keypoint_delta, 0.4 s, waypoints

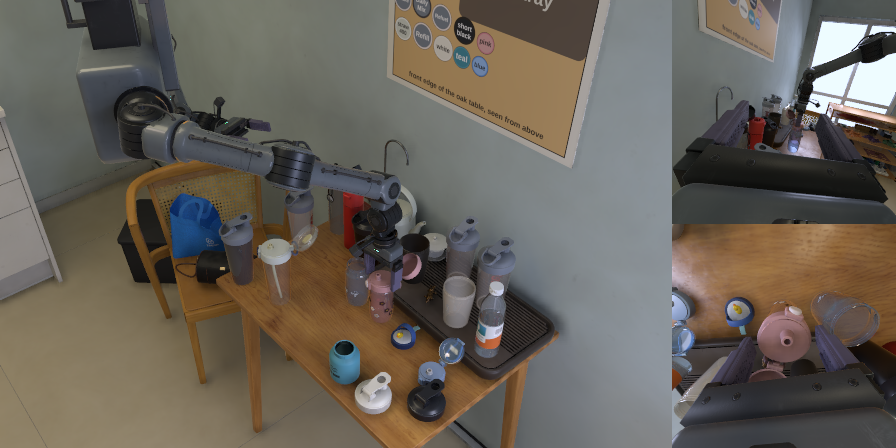R 100 1261 1364, -1 100 -1, -69 0 73, 84. L -258 1056 1771, 83 -17 -53, -54 0 -84, 94. Base. Camera 1410, -1 62 78, 100 2 0

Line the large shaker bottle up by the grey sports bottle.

R503437496500501502501500504 L500500500
